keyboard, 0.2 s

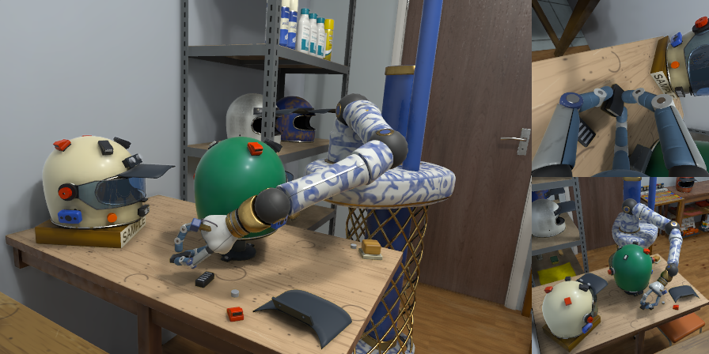R -176 361 802, -80 56 22, -2 -39 92, 21, tips 0 -21 147, 10 5 143, -19 14 146. Base. Camera 429, 1 21 98, 100 -5 0

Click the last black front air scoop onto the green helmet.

> a7 r22 s21 k9 e1 l2 x15 middle -1 0 0
